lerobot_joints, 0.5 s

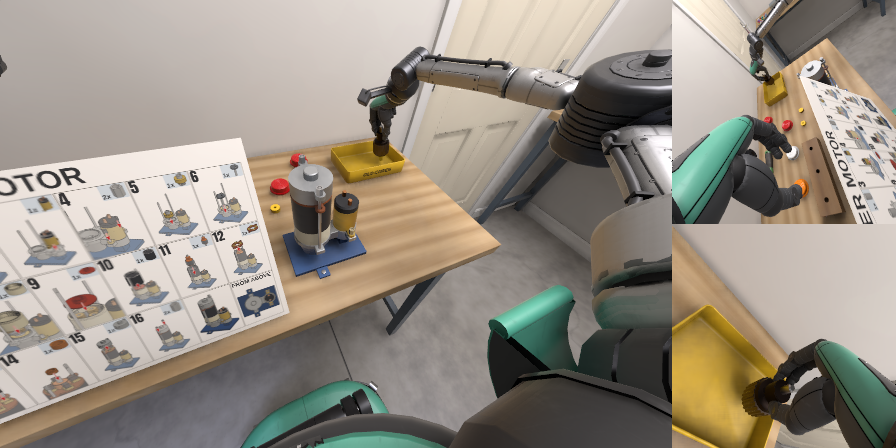R joints 115 51 -117 66 79 -50 17, 681 -432 105, 0 -28 -96, 100 0 0, 19, tips 16 28 124, 24 64 126, 7 61 126, -10 43 56, -22 42 51. L joints 107 51 -60 81 116 -99 -37, 496 212 337, 1 0 -100, -18 98 0, 41, tips 15 -19 124, 24 -75 126, 6 -75 126, -10 -40 66, -21 -39 59. Torso joints 232. Base. Camera 138 -34 421, 60 -30 -75, -39 -92 5
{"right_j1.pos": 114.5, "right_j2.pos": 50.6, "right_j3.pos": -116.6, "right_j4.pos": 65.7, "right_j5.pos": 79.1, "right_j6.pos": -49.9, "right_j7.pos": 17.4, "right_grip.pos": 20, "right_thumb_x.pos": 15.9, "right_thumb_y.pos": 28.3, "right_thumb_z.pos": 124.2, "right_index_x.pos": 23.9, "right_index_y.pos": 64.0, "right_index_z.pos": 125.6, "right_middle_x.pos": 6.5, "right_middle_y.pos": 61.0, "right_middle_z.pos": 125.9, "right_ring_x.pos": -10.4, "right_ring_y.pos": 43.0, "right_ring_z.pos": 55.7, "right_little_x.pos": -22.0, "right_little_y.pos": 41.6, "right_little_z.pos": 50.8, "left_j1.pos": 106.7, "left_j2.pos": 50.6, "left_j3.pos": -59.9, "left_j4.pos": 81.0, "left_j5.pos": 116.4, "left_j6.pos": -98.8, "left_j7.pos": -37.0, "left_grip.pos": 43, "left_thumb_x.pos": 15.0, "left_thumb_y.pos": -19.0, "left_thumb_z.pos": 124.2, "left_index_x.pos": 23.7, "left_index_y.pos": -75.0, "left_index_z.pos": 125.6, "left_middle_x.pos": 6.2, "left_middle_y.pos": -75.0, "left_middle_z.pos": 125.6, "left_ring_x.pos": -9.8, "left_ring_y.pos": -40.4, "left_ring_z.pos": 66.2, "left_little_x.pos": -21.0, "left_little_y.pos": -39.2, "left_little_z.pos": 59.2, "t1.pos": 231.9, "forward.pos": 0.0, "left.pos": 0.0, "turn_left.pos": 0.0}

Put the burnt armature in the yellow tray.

{"right_j1.pos": 115.5, "right_j2.pos": 47.9, "right_j3.pos": -121.4, "right_j4.pos": 68.6, "right_j5.pos": 71.8, "right_j6.pos": -50.0, "right_j7.pos": 24.8, "right_grip.pos": 5, "right_thumb_x.pos": 15.6, "right_thumb_y.pos": 55.3, "right_thumb_z.pos": 114.2, "right_index_x.pos": 20.8, "right_index_y.pos": 47.8, "right_index_z.pos": 120.4, "right_middle_x.pos": 5.6, "right_middle_y.pos": 48.4, "right_middle_z.pos": 120.2, "right_ring_x.pos": -10.6, "right_ring_y.pos": 43.3, "right_ring_z.pos": 55.6, "right_little_x.pos": -21.6, "right_little_y.pos": 41.5, "right_little_z.pos": 50.7, "left_j1.pos": 106.6, "left_j2.pos": 50.4, "left_j3.pos": -60.0, "left_j4.pos": 80.7, "left_j5.pos": 116.3, "left_j6.pos": -98.8, "left_j7.pos": -37.1, "left_grip.pos": 43, "left_thumb_x.pos": 15.0, "left_thumb_y.pos": -18.7, "left_thumb_z.pos": 124.2, "left_index_x.pos": 23.6, "left_index_y.pos": -75.3, "left_index_z.pos": 125.6, "left_middle_x.pos": 6.2, "left_middle_y.pos": -75.3, "left_middle_z.pos": 125.5, "left_ring_x.pos": -9.9, "left_ring_y.pos": -40.6, "left_ring_z.pos": 66.3, "left_little_x.pos": -21.5, "left_little_y.pos": -39.5, "left_little_z.pos": 58.9, "t1.pos": 232.0, "forward.pos": -0.1, "left.pos": -0.1, "turn_left.pos": 0.0}
